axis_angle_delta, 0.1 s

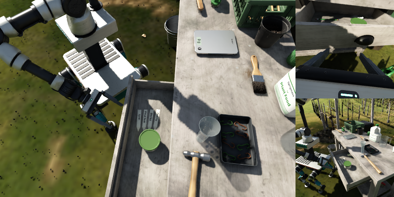R 457 -134 741, 70 41 -59, 50 -86 0, 126. Camera 892 -183 1638, -40 25 -88, 61 79 -6

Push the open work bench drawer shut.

position: 2.0 1.9 0.0; rotation: -0.67 0.59 0.45 0.1; gripper: 8.6
